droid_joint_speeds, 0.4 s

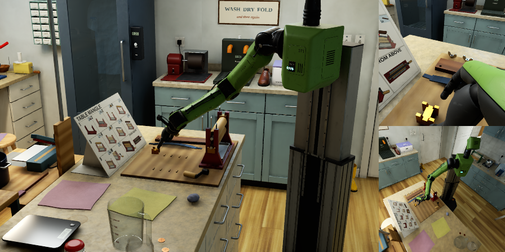R joints -9 44 76 -83 152, 299 -622 64, 30 -38 -87, -78 -63 1, 29, tips 15 16 124, 15 77 125, 6 43 74, -10 40 66. Torso joints 901. Base. Camera 1566 995 889, -63 -70 -34, -74 67 -1

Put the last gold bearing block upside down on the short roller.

[-0.02, 0.00, 0.00, -0.01, 0.06, 0.70, 0.000, 0.000, 0.000, 0.000, 0.000, 0.000, 0.000, 0.000, 0.000, 0.000, 0.000, 0.000, 0.000, 0.000, 0.000, 0.000]
